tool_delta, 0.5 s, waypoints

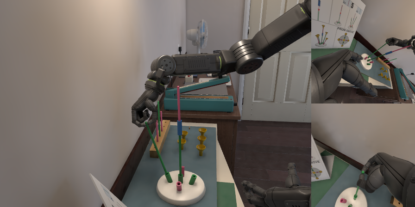R -43 344 704, 21 81 -55, -96 27 2, 0, tips 15 30 90, 16 45 92, 6 37 55, -8 35 48, -18 34 44. L 219 342 442, 8 15 99, 89 -45 0, 81, tips 13 10 103, 18 -89 104, 3 -90 105, -11 -90 102, -24 -88 86. Base. Camera 533, -2 36 93, 100 5 0

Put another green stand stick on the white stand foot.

R489499519500500500501t500503499i501496498m500500500r500499501l500500500 L500500500 B500500500
